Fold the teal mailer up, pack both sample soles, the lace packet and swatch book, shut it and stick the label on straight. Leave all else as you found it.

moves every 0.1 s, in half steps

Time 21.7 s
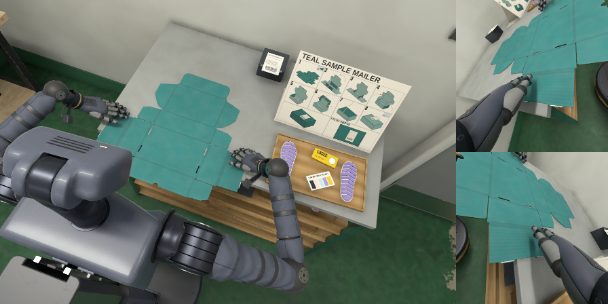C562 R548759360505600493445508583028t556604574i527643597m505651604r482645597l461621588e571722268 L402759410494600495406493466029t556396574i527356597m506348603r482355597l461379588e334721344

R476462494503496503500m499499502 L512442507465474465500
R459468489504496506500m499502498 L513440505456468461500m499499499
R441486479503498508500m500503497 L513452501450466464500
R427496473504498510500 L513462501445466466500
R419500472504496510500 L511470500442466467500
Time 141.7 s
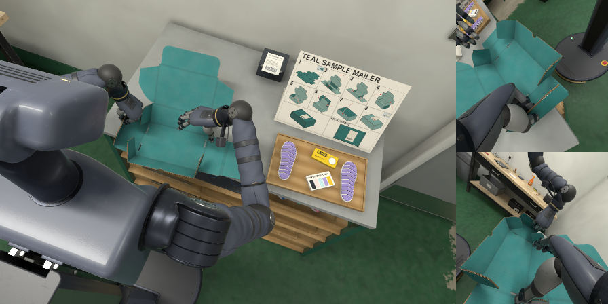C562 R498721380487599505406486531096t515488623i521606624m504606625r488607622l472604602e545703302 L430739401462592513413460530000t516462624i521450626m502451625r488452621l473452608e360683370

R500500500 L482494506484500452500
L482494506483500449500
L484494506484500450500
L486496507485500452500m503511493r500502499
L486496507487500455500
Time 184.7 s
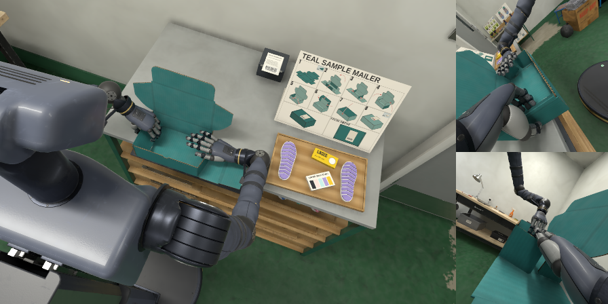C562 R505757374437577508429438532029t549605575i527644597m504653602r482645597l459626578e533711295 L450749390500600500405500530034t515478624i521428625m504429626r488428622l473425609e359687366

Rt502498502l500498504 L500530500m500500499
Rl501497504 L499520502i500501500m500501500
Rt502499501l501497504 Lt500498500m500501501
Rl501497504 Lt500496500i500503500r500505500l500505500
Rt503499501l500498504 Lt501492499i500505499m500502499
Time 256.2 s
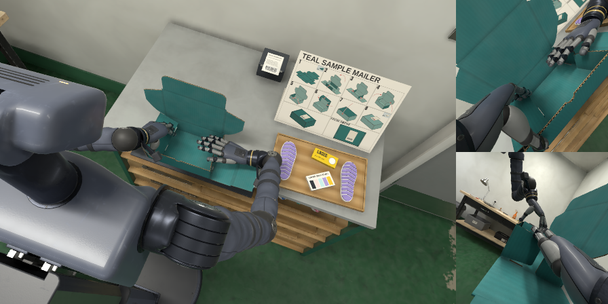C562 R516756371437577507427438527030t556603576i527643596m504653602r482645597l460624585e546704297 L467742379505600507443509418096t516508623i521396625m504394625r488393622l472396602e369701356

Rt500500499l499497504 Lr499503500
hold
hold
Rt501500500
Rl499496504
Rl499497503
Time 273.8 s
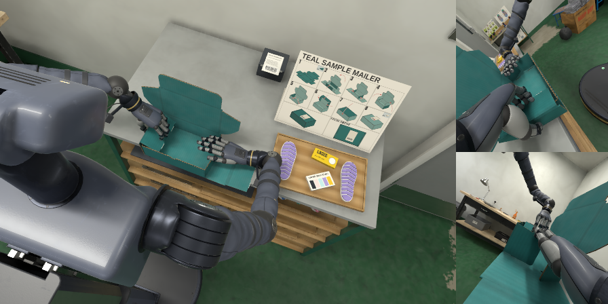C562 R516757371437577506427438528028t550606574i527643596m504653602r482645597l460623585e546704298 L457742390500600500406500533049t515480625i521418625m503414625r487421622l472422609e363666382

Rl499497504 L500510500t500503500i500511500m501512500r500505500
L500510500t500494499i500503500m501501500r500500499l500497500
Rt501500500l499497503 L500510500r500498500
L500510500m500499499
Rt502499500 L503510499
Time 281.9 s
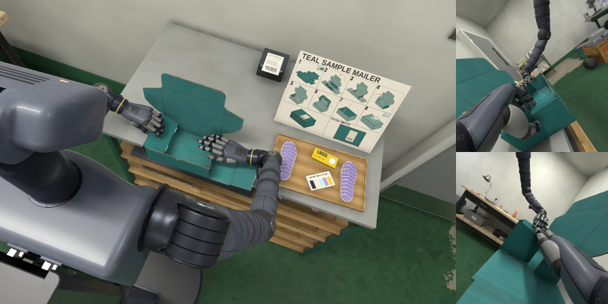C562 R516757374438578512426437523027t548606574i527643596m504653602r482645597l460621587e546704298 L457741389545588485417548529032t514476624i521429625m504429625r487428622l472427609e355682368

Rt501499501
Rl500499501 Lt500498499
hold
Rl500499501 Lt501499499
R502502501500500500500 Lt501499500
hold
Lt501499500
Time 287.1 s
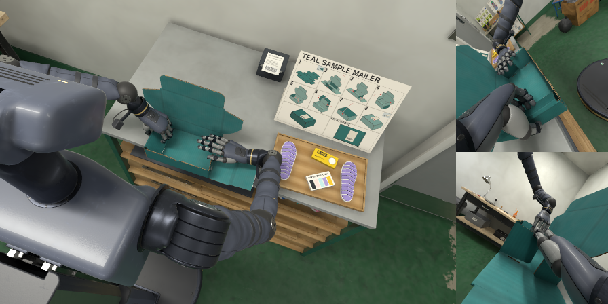C562 R516756373438578510426438524028t551605574i527643596m504653602r482645597l460623586e546704298 L460745388492600503405491530034t515478624i521428625m504428625r487428622l472427609e370665386

Rl499500499 L501506503
Rt500500501l499499498 L499516502498500495500
L499528502497500488500t500498500
Rl499498500 L497534503497500488500
Rl499499499 L497530503497500492500m499500500
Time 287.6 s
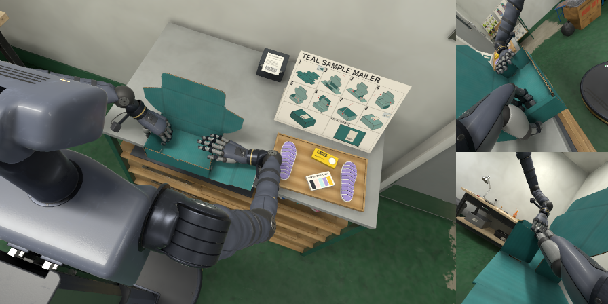C562 R516757373438578508426438526027t550606574i527643596m504653602r482645597l460622584e546704299 L460750389498600501405498530034t515478625i521428625m505428625r487428622l472427609e368669383

Rt501498501 L499518502
R501508498t502498501 Lt500499499
Rt502498501l500500501
hold
Rt502499502l501500502 Lt500499500
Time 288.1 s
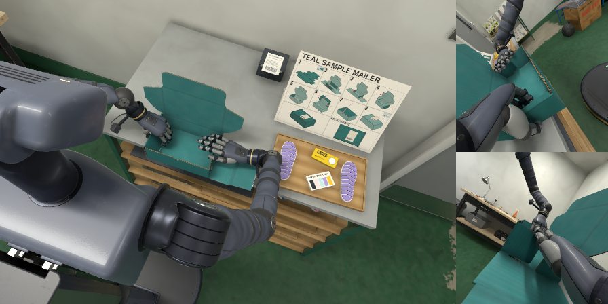C562 R516757373438578508426438526028t550605574i527643596m504653602r482645597l460623583e546704299 L460753389500600500405500530034t515477624i521428625m504428625r487428622l472427609e368671383

Rt504498502 L499502502t500501500m500505500r500505500l500505500
Rt502499502l500499503
Rt500499501 L497502503t500492499i500505499m500502499
L495502502t502474493i499514497m500505498r500502500
L495502502499500497500t504461484i499521493m501509496
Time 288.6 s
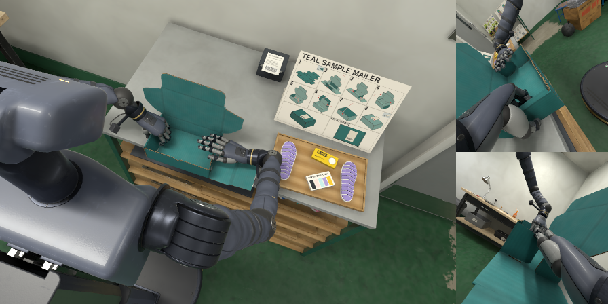C562 R516757373438578508426438526028t550605575i527643596m504653602r482645597l460624583e546703299 L459753389499600500405499530024t516472623i521433625m504432625r487433622l472431609e368671382

Rt501500501l500498503 L497500501497500492500t504462482i499520493m501509497r501506498
L499498502496500490500t503471485i500519492m500509497l500502500
Rl500497504 L499498502496500485500t502477489i500521492m500509498r500505499l500505500
L497498503494500482500t503477488i499523491m500510497l500506500
Rt500499500l499497504 L492500503494500482500t503475487i497524490m500511496r500503499l501506500
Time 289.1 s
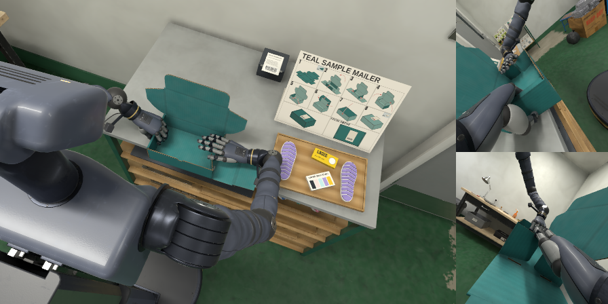C562 R516757373438578509426438525028t551605575i527643596m504653602r482645597l460623585e546704299 L458753389511599497405511530003t517457620i523440624m504439624r488438621l472436609e363674379

Rt501499500 L491502505496500485500t502473486i497525489m500512495r500504499l501503499
Rt501499500 L493500506498500490500l501503499
Rt499500500l500495505 L497498503499500497500
Rl500495506 L500498504503498508500r501503499l500501500e507482514
Rt499501500l500496504 L503500503506498518500
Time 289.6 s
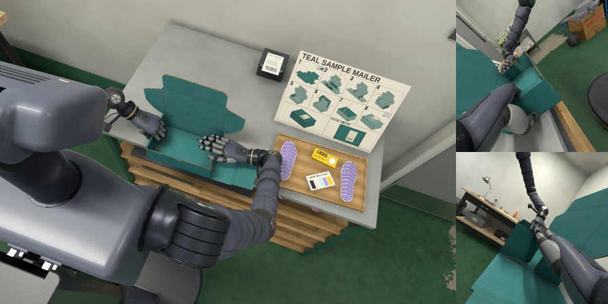C562 R516757373438578509426438525028t550605574i527643596m504653602r482645597l460622586e546703299 L457753389512599496406513531002t516458621i520440625m503440624r488439621l472438609e362674377

Rt499501500l499498502 L506502501506498522500
Rt502500500l499498502 L507504499508498523500
Rt505499500l499499500 L506504501508498523500m501511495r500503499l501502500
Rt504499500l499499500 L504502500507500520500
Rt503499500l500499500 L504502502503500512500t503469483i500525488m501513494
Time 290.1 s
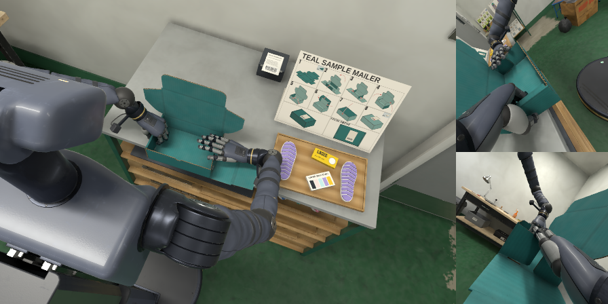C562 R516756373438578510426438524029t555604574i527643596m504653602r482645597l460622587e546703299 L457753389493600502405492530003t516460622i520441624m503441623r488441620l473440609e369669384

Rl500499499 L501502503
Rt501500500l500499499
Rt501500500l499499499
Rt499500500l499499499 L499502502501500503500
Rl499499498 L501504503503498508500
Rt501500500l499500497 L504506502503496512500e519490512
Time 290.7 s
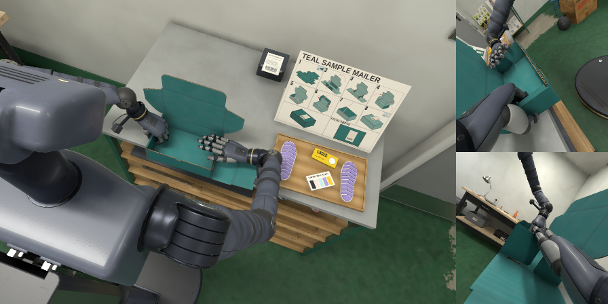C562 R516756373438578510426438524029t555604574i527643596m504653602r482645597l460623586e546703299 L457753389491600503405490530003t516460622i520442624m503441623r488441620l473440609e371668385

L504510502503496512500
Rl500500498 L502512501504498515500
Rt502498502l500500499 L501516503504500515500t503466482i500522490l500501500
L501520503503500514500
Rt502498503l500500501 L499524502503500512500t506463478i500520491m501509497r500501500
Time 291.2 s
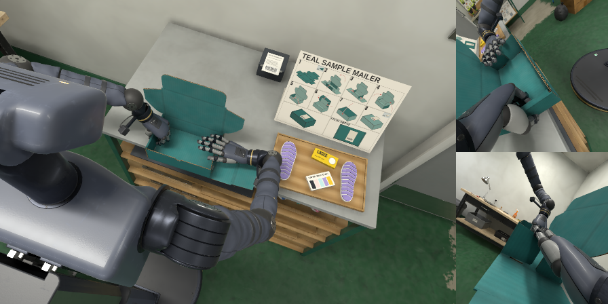C562 R516757372438578508426438526028t554605573i527643596m504653602r482645597l460623582e546704299 L458754389479597506406478527003t515462623i520444624m503443623r488442620l473441609e377666387

Rt503497503l500500501 L498526504503500512500
L497528503
Rt501498503l500500502
Rt502498502 L496528505
Rt503497502
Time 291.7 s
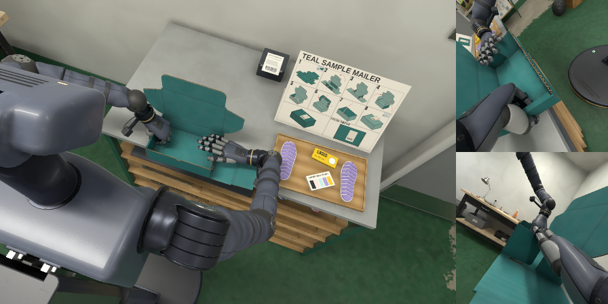C562 R516757372437578508426438526029t555604575i527643596m504653602r482645597l460624583e546703299 L458754389475596508407473527004t516463623i519445623m503444623r488443620l473441609e379666388

Rt503498502
Rl501499502
R503506499496500498500t503498502 L494526504499500502500
R509488489488502493500 L494526504497500497500
R513470479480504485500l500498503 L494526504495500491500
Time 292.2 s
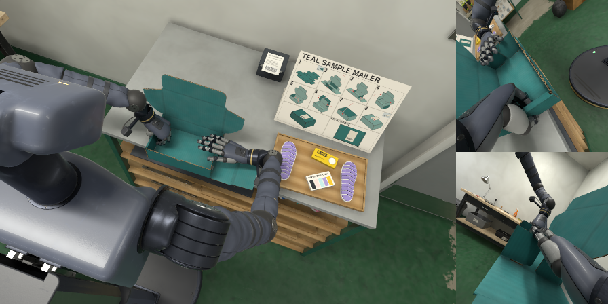C562 R517756371440580505425441529031t557602576i527643596m504653602r482645597l460623584e547703296 L458754389477597508407476527003t516463623i519446623m503444622r488443620l473441609e378666388

R509458478480508485500t500501499 L494524504495500487500r500501500l500501500
R502456479482512486500t499502498l500499500 L494522504493500486500
R494458484487516486500l500501499 L494522504493500486500
R488460486490518487500t498501499l500501499 L494522504496500485500
R484462487492520488500e526478448 L495522502496500485500
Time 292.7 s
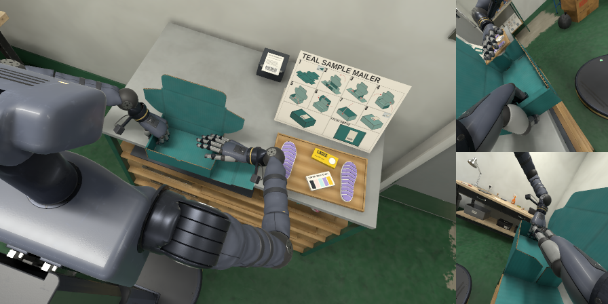C562 R517745365451587499422457544030t556604575i527643596m504653602r482645597l460623585e556700281 L458754389489599503405489528003t516463623i519445623m503444623r488443620l473442609e371668385

R479464487493524486500l500500499 L497522503495500487500
R474464489493528486500l500499500 L497520503495500487500
R469464491496532485500 L497520503496500485500
R464466493498534484500
R457468493498538484500l500501500
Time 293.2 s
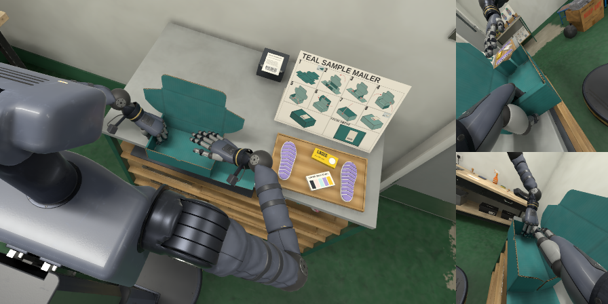C562 R509734361467594506432472568029t555604574i527643596m504653602r482645597l460622585e562693268 L458754389503600500404503529003t516461622i519444624m503443624r488442620l473442609e366671381

R452470495500540485500e484510467
R446470499505542483500e452538471
R443472502508544482500e407570473
R444476504510544482500e378580476
R465484505507532488500
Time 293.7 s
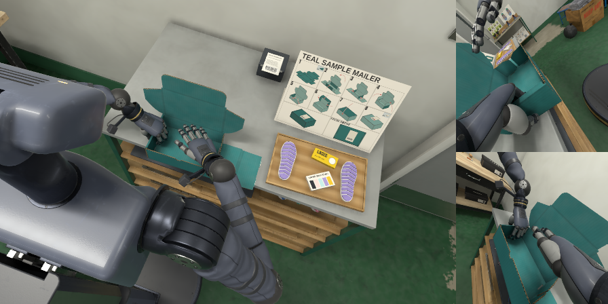C562 R495726360487597521460476589029t555604574i527643596m504653602r482645597l460623585e544705260 L458754389503600500404503529003t516461622i519444624m503443624r488442620l473442609e366671381

hold
R502504505
hold
hold
hold
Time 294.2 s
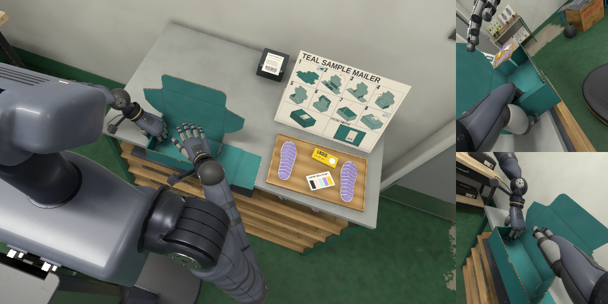C562 R493725361491597523465476590029t555604574i527643596m504653602r482645597l460623585e539708259 L458754389503600500404503529003t516461622i519444624m503443624r488442620l473442609e366671381

Rt502499501i500499502
Rt516487508i498493509m500496504r500499502
Rt523460525i497484516m500482514r501493508l501498503
Rt507431541i495470523m500467520r503484514l504493508
Rt467413542i496470519m500467515r505468520l509487513
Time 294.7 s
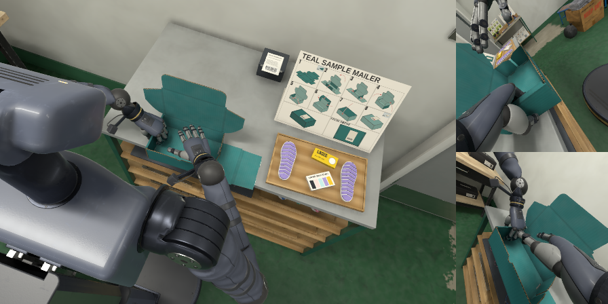C562 R493725361491597523465476590049t577566599i524626613m504634617r484637605l462620589e539708260 L458754389503600500404503529003t516461622i519444624m503443624r488442620l473442609e366671381

Rt444425525m500477508r504476514l509486512
Rt454454507m500486504r502485507l506491507
Rt475479498m500491502r501491503l503496503
Rt490490497l502497502
Rt494496498
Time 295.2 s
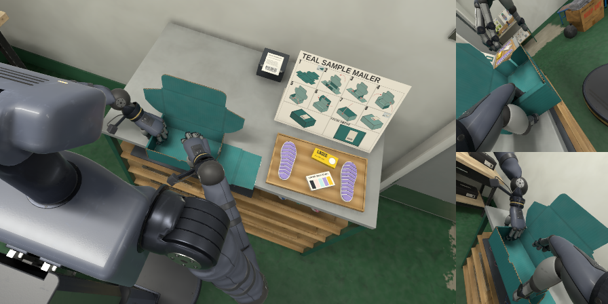C562 R493725361491597523465476590096t519490624i521606624m504607626r488608621l471606601e539708260 L458754389503600500404503529003t516461622i519444624m503443624r488442620l473442609e366671381

Rr500499501
R497504503497504501500t498512501i500488501m500492500r500490501l500494504
R488506503497508501500t499518502i500484502m500488500r500487500l500491505
R483506504500510500500t500516501i500487500m500489500r500489500
R481506503500510500500t500513500i500489500m500489500r500489500l501492503
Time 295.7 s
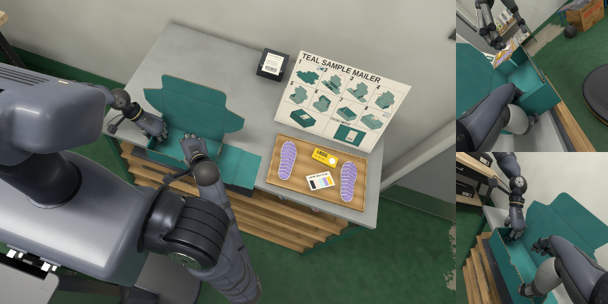C562 R491726361492597522469476592074t515504625i521591626m504595626r488595621l472597606e534710259 L458754389503600500404503529003t516461622i519444624m503443624r488442620l473442609e366671381

R481506503498510499500t500511500i500490500m500488500r500488500l501490503
R481506505498512499500t500512500i500488500m500488500r500488500l500491502
R480506507498512499500t500511500i500489500m500488500r500488500l500487501
R480506507498510499500t500509500i500490500m500488500r500488500l500487500
R480506507498510499500t500502500m500494500r500495500l500489500
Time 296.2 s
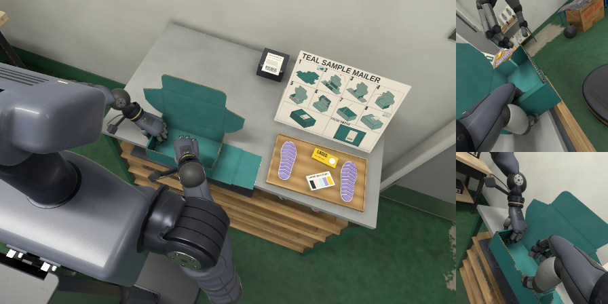C562 R485727361495597522479477595039t515521625i521574626m504576626r488576622l473578609e523714259 L458754389504600500404503529003t516461622i519444624m503443624r488442620l473442609e366671381

R480506507500510500500t500502500m500494500r500495500l500496500
R480506507500510500500t500502499i500497499m500498499l500498500
R480506507497510501500t501510498i500494499m500497499e468506504
R479506508497512501500t500502500i500499500e476506509
R479506508498512499500t500506499i500497500m500497500e480506511
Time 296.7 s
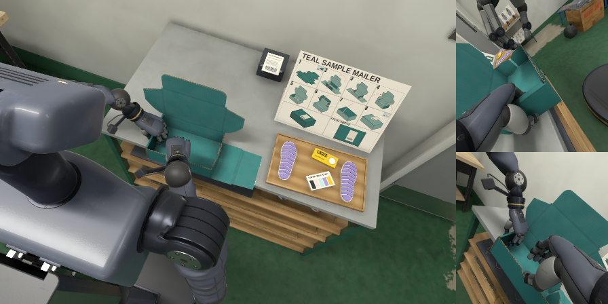C562 R479728362497598522489478597026t516528623i521567625m504571625r488571622l472573609e513715259 L458754389504600500404503529003t516461622i519444624m503443624r488442620l473442609e366671381

R479506508498510499500t499495501i500503500m500500501e478504510
R478506510500510500500i500503500e480504511
R478506510500510500500e479504513
R478506510498510499500e478504515
R476506511497510501500e483504519
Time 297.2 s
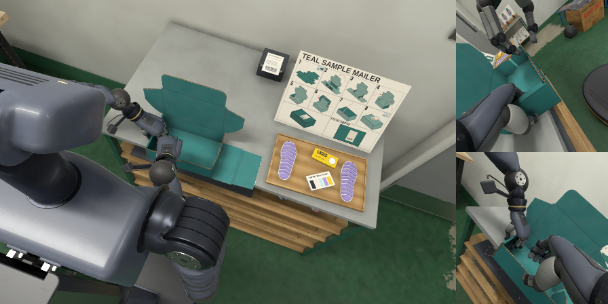C562 R473729363499598521499479598032t515523624i521570625m504570626r488571622l472573609e507717263 L458754389503600500404503529003t516461622i519444624m503443624r488442620l473442609e366671381

R475506513499508502500e493504525
R474506515500508500500e498504530
R469506517500510500500e494504534
R465506520500510500500e483504534
R464508519500508500500
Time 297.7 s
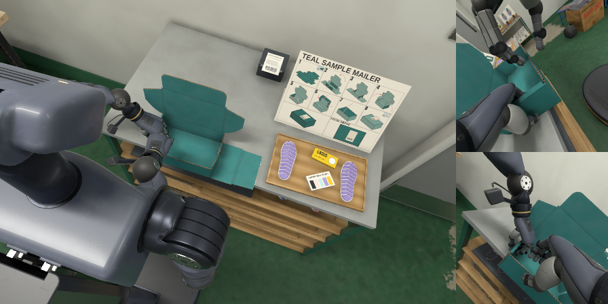C562 R464730367501598521507479597032t515523624i521570625m504570626r488571622l472573609e504718271 L458754389503600500404503529003t516461622i519444624m503443624r488442620l473442609e366671381

R464508519499506502500
R466508518497506501500
R471508518
R474508515e491500522
R478508515e505502524
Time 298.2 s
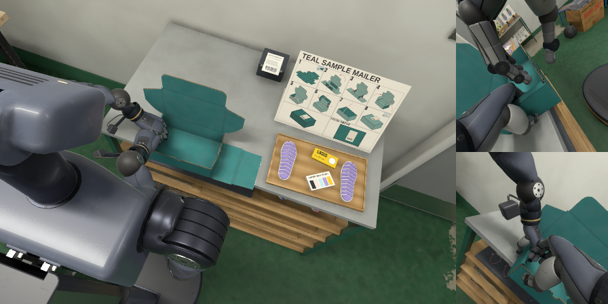C562 R455732371502598520512480597032t515523624i521570625m504570626r488571622l472573609e496718276 L458754389504600500404504529002t516461622i519444624m503443624r488442620l473442609e366671381

R485510515e508500523
R491508511e506500518
R496506505500500500500
R500502504
hold
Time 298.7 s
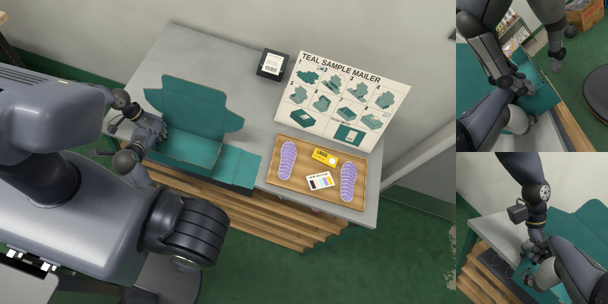C562 R452734372502598521512479597032t515523624i521570625m504570626r488571622l472573609e497718279 L458754389504600500404504529002t516461622i519444624m503443624r488442620l473442609e366671381

hold
hold
R504510506
R506518507 L499522502
R504520506
R502520505 L499524502
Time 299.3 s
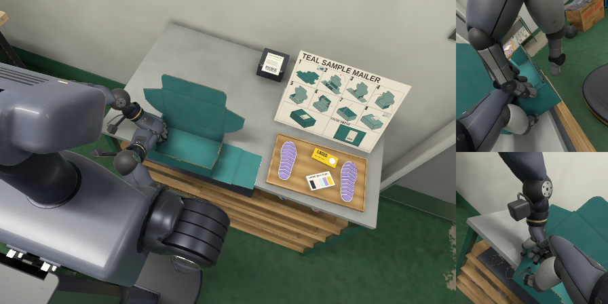C562 R452736373502598521511479597032t515523624i521570625m504570625r488571622l472573609e498718279 L458754389504600500404504529002t516461622i519444624m503443624r488442620l473442609e366671381

R501522503
R502526501 L501526503
R502528501m500501501
R502528501m500501502
R502528501
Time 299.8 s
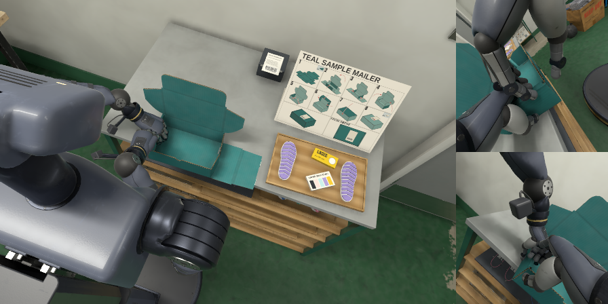C562 R452737373502597523512477597032t515523624i521570625m504570623r488571622l472573609e498718279 L458754389504600500404504529002t516461622i519444624m503443624r488442620l473442609e366671381

Rm500501504
hold
Rm500501505
hold
Rm500502505
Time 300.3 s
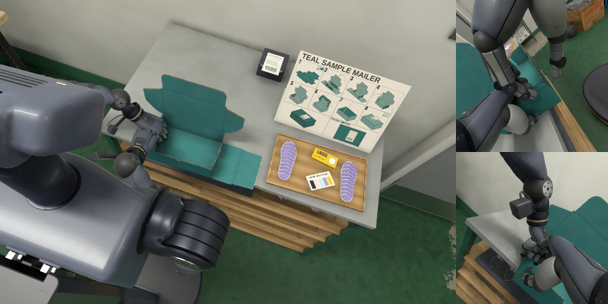C562 R452737373503597524512476596032t515523624i521570625m504570624r488571622l472573609e498718278 L458755389504600500404503529003t516461622i519443624m503443624r488442620l473442609e367672381

hold
hold
Rm500503504
hold
Rm500504504 Lt502480492i501511496m501505498
R501530503 L501524503t501500500i500501500m500501500r500501500
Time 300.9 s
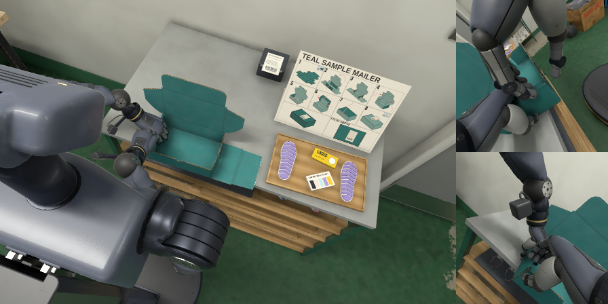C562 R452737373503597524512476596032t515523624i521570625m504569625r488571622l472573609e498718278 L458755389503600500404503529003t516461622i519443624m503442624r488442620l473442609e367672381

Rm501504504 L501526503t500501500i500499500m500499500r500498500l500498500
R502532501m501505504 L499522502t500501500i499499500m500498500e506504501
R502534501m501506504 L497520503t500498499m500498500r500499500
R502536501m500507504 L497520503
R502538501 Li500497501r500501500
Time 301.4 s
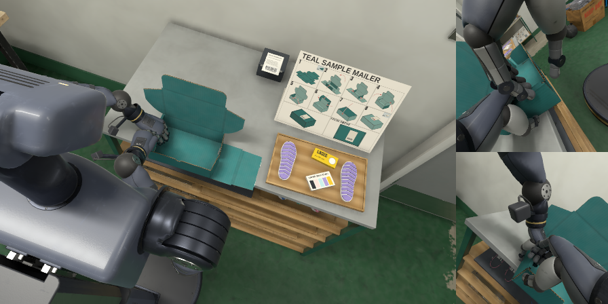C562 R452737373503597524512476596032t515523624i521570625m504569625r488571622l472573609e498718278 L458756389504600500404504529007t515465623i519444623m503441624r488440620l473440609e367672381

R502540501m500507504 Lt500501501i502495502m501498502r499503501l500502500
Rm500507505 Lt501496500i502497501m501499501
Rm500508505 L497520503t501491498i501500501m500500501r500502501
Lt501489496i501501500
Rm500508506 Lt501491497r500501500
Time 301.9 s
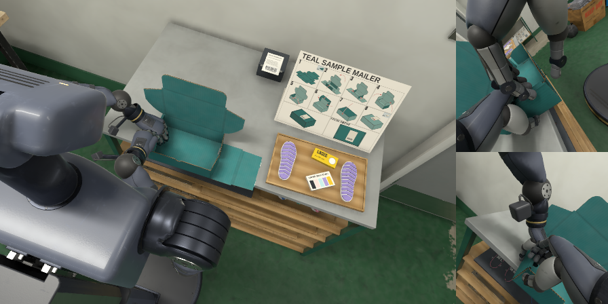C562 R452737373502597525512475596032t515523624i521570625m504569624r488571622l472573609e498718278 L458756389504600500404504529007t516465623i520444623m504442624r488443622l473442609e367672381

Rm500508506 Lt500494499i500499501l500501500
R502540501m500509506 L496522500t500496499i500498501
R502542501 Lt500497499m500498501
R502544501 L497524501t500498499i500497501
R502546501m501510507 L497526501t500499500i500496502
R502546501488500502500
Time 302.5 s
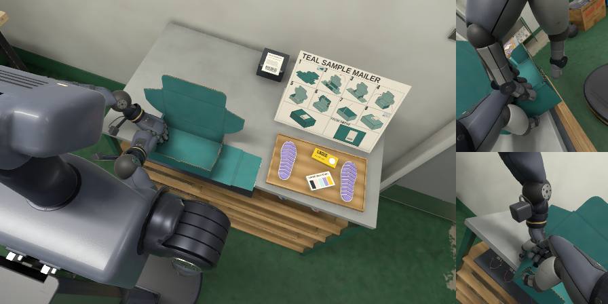C562 R452737373502597526512474596032t515523624i521570625m504569624r488571622l472573609e498718278 L459756389504600500404504528007t515466624i520445623m504442623r487443622l473442609e368672381

Lt500496500i500497502
Lt500496499
Rm500510507 Lt500498500i501496502
hold
Lt500499500i501495502
Li500495502
L496524500t500490497i500500501m500500501r501502499
R501540503487500501500 L496520500t502475490i500507498m500504499r501504499
R501538503487502501500 L497518501497500501500t505462479i499515493m500508496r501505498
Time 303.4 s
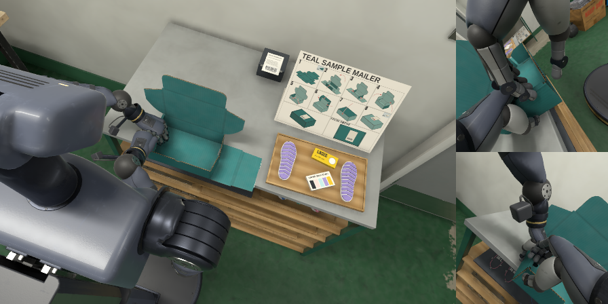C562 R452737373502597525513475596032t515523624i521570625m504569624r488571622l472573609e498718278 L459756389504600500404504528005t516464624i521445623m504444623r488444622l473442609e367672381

R501536503 L497516501t505460477i499517492m500509496r500505498
Lt506460477i499518492m501508497r500506497l500501500
Li501518492
Rm500511506 Lr501507497
Rm500512506 Lr501506498
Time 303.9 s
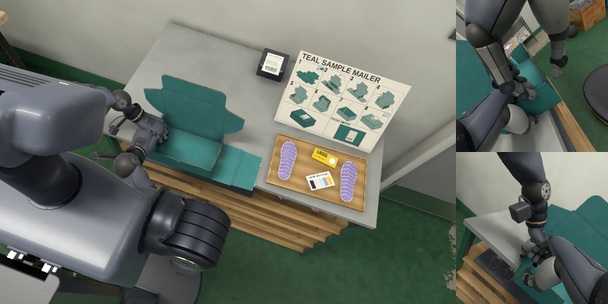C562 R452737373503597524513476596032t515523624i521570625m504569625r488571622l472573609e497718278 L459756389504600499404504528003t516463623i522446623m505445623r487444621l473443609e367672381

L498514499
hold
Rm500513506
R502532501 Lt502478491i499509496m500504498r501503499
R503522499 L500512500t500499500i500501500m500501500r500500499
R503512497m500513506 L498510499t500501500i500498500m500498500r500498500l500498500
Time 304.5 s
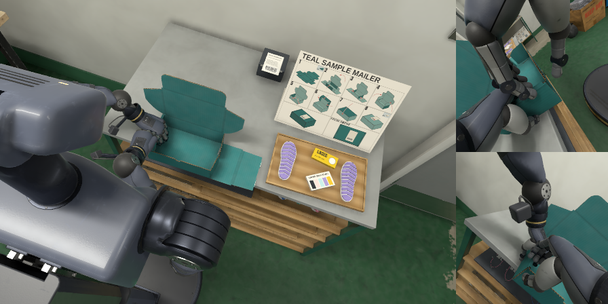C562 R452737373503597523513477596032t515523624i521570625m504570626r488571622l472573609e497718278 L459756389504600499404504528004t515464624i521445623m505444624r487444622l473443609e367672381

R503502499493498501500 L498510499t500502499i500497500m500497500r500497500l500497500
R503494499m499511503 L498508499t500502499i500496500m500496500r500496500l500496500
R503486499m499507501e503500508 L498504499l500497500
R501482498m500495498 Lt500502500i500497501m500497501
R501490498m500490496 Li500497501
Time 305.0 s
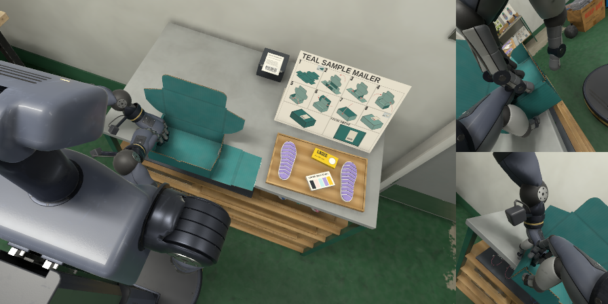C562 R453734372502598521512479597038t515523624i521570625m503582630r488571622l472573609e497718279 L458756389503600499404504528010t515467623i521442623m505441623r487440621l473439609e367672381

Rm500490496 Lm500498501
Lm500498501
Li501498501
hold
Li501497501
R499502497
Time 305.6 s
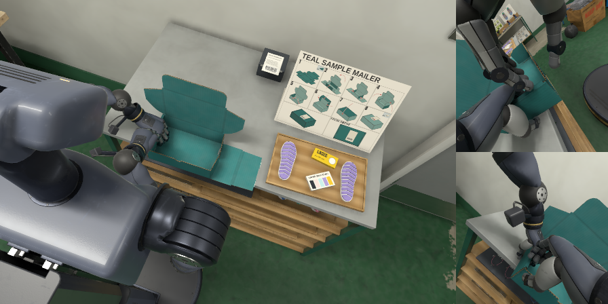C562 R453733372502598520512480597033t515523624i521570625m504571626r488571622l472573609e497718279 L458756390504600499404504528012t515468623i522441623m505440624r487439621l473438609e367672381

Li500497501
hold
Lm501498501
hold
R505500498
R531490487500494500500 Lm500498501
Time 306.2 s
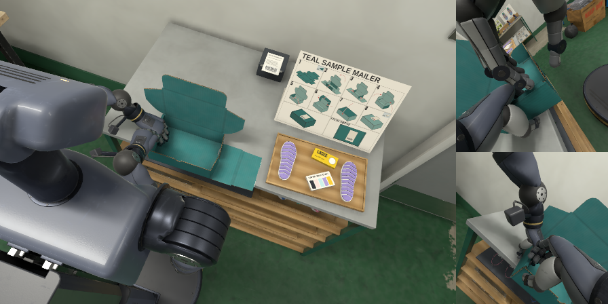C562 R453733371502598520512480597033t515523624i521570625m504571626r488571622l472573609e497718278 L458756390504600499404504528013t515468623i522441623m506440624r487439621l473438609e367672381

R559482475500488500500 L501504498
R573482470500486500500 L502498496i500498501
R576484469500482500500 L503488497501502503500m499499501
R574484475500476500500e607484478 L502474501t500501500i500500501m499501500r500497500l500497500
R574486479502472501500e620472484 L501460503501500503500t500501501i499501500m499500500
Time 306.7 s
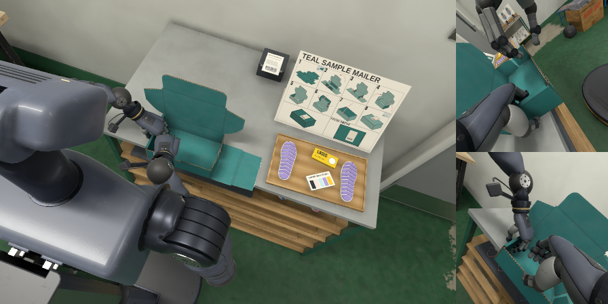C562 R473728364498598521494479598033t515523624i521570625m504571626r488571622l472573609e519716271 L458752389502600499404502529015t515468623i522439625m505439625r487438621l473437609e367670382

R578488485502468501500e631458484 L501446503500500504500i499500500r500498500l500497500
R580490491502464501500e638442487 L502444501500502504500
R581490493504458502500e647418493 L503464499i500499501m500499501
R578492496504458502500 L500488500i500499501
R548494501502474501500
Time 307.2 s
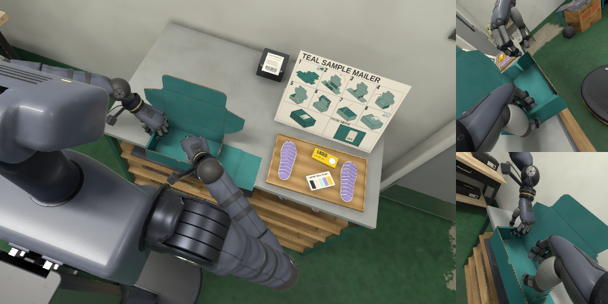C562 R494725362491597522461476589033t515523624i521570625m504571626r488571622l472573609e557698269 L459742390500600500405500530016t515469624i521438625m504437625r487437621l473435609e365664384

R514498502
hold
R498500499
hold
hold
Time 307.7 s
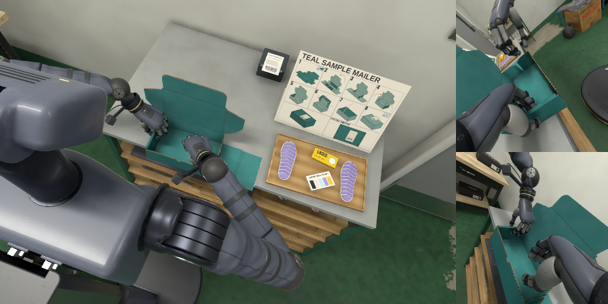C562 R494725362490597521459476588033t515523624i521570625m504571626r488571622l472573609e560695269 L458742390500600500404500530016t515469624i521438626m504437626r487437621l473435609e365664384

hold
R500500500
R500500500
hold
hold
